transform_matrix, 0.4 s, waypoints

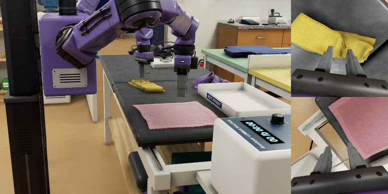R 403 -214 141, 0 0 -100, 42 91 0, 39. L 415 402 55, 2 -4 -100, -40 92 -5, 34. Base. Camera 38 -1263 439, 22 94 -28, 98 -22 1
right matrix: -0.907 0.420 0.001 0.403 0.420 0.907 0.002 -0.214 0.001 0.002 -1.000 0.141; gripper: 0.039
left matrix: -0.917 -0.398 0.021 0.415 -0.399 0.916 -0.041 0.402 -0.003 -0.046 -0.999 0.055; gripper: 0.034
base: 0.000 0.000 0.000

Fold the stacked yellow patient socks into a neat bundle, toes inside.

right matrix: -0.907 0.420 0.001 0.403 0.420 0.907 0.003 -0.213 0.001 0.003 -1.000 0.141
left matrix: -0.917 -0.399 0.004 0.415 -0.399 0.917 -0.001 0.401 -0.004 -0.003 -1.000 0.062
